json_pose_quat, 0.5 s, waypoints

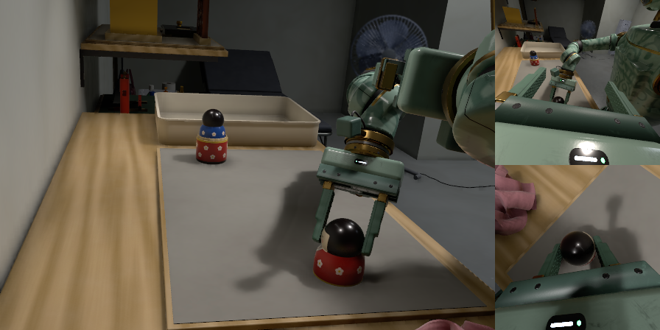R 448 138 63, 13 57 -81, 98 -20 2, 57. L 378 268 300, 6 -99 -12, -99 -5 -9, 110. Camera 464 762 367, 19 -93 -32, -97 -22 7
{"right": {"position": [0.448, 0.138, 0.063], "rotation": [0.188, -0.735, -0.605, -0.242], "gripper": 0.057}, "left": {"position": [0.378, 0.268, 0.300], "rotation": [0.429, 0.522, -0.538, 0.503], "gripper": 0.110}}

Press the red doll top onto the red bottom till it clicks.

{"right": {"position": [0.487, 0.073, 0.106], "rotation": [0.164, -0.790, -0.529, -0.264], "gripper": 0.047}, "left": {"rotation": [0.429, 0.521, -0.539, 0.504]}}
